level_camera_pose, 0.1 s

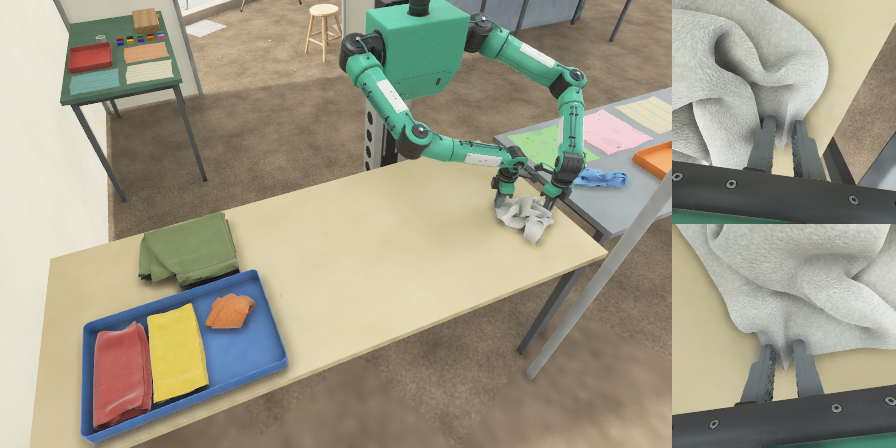R 600 1075 1152, 0 100 1, -15 0 -99, 19. L 778 1075 1118, -1 100 0, 85 1 52, 17. Base. Camera 1870, -1 72 70, 100 2 0
R650769538500600501485500401019 L695769529499600500585501552017 B500500500

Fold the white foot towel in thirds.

R650769537500600500485500401011 L694770529500600501585500552011
